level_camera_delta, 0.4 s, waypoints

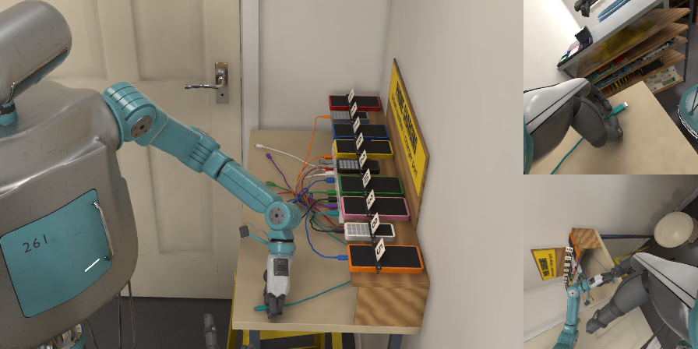R -54 871 771, 7 -21 98, 58 80 12, 96, tips 15 -12 123, 21 106 124, 4 106 125. L 21 1077 1031, -17 98 -3, -15 0 99, 7, tips 18 -31 106, 18 -62 108, 6 -43 74. Base. Camera 1072, 0 56 83, 100 0 0

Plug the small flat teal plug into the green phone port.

R500500500t500500500 L500501500500500500493t500496500i500505500m500500500 B500500500
